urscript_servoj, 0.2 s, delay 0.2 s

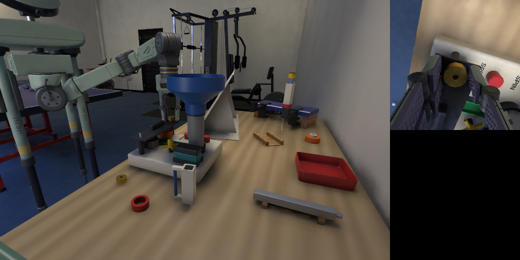R joints -71 113 85 81 68 98 41, 719 257 121, 0 0 -100, 80 60 0, 33. Torso joints 544. Base. Camera 1266 -189 313, -65 68 -34, 72 69 0
servoj([-1.2422, 1.9728, 1.4892, 1.4188, 1.1857, 1.7069, 0.7113])
rq_move(186)
set_torso([0.544])
set_base([0.000, 0.000, 0.0000])

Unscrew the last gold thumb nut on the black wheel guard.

servoj([-1.2359, 1.9128, 1.4215, 1.4196, 1.2526, 1.7607, 1.3928])
rq_move(178)
set_base([0.000, 0.000, 0.0001])
